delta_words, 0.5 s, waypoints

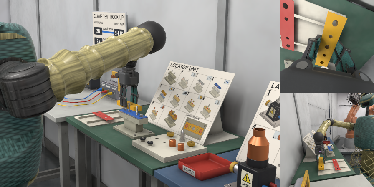R -54 455 1899, -1 100 0, 85 1 53, 44. Camera 520, 0 21 98, 100 0 0

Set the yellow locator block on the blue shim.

R right 11 up 77 near 113 tipaway 0 close 8
